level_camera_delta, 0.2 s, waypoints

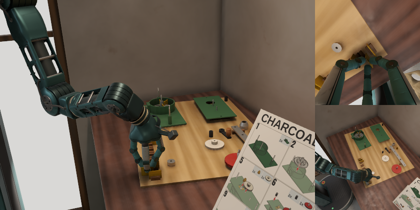R -56 521 840, 0 100 0, -87 0 -50, 12, tips 0 -15 152, 12 7 152, -13 7 152. Base. Camera 562, -2 37 93, 100 5 0

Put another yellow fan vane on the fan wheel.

R500501500500499500493t500505500i497498500m504498500 B500500501
